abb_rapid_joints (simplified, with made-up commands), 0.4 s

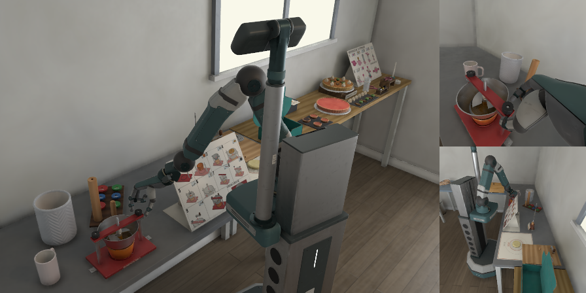R joints -67 17 131 -16 42, 233 489 144, -26 43 -87, 83 56 3, 25, tips 14 19 124, 16 75 126, 6 44 67. Torso joints 569. Base. Camera -878 866 1039, 74 -47 -48, -52 -85 2
MoveAbsJ [-66.8,17.4,131.1,-16.1,42.3], v10, fine, tool0;
g_MoveTo 25.0;
Set_thumb [14.4,19.4,123.9];
Set_index [16.1,75.0,125.7];
Set_middle [6.2,44.0,67.3];
Set_torso [569.0];
Set_base [0.0,0.0,0.0];

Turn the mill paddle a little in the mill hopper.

MoveAbsJ [-66.8,14.8,130.4,-12.8,41.5], v50, fine, tool0;
g_MoveTo 25.7;
Set_thumb [14.6,18.8,124.4];
Set_index [15.0,74.7,125.6];
Set_middle [6.2,43.9,72.8];
Set_base [-0.1,0.0,0.0];
